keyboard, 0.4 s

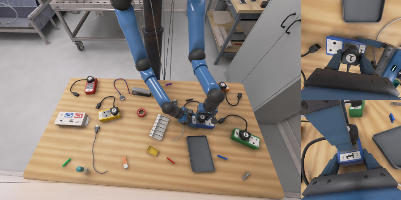R 264 826 350, 80 59 -12, -15 0 -99, 70. L 299 769 349, 0 100 -3, -99 0 15, 54. Base. Camera 1701, -2 85 53, 100 3 0

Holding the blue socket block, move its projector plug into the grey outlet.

R> x10 L> f22 x10
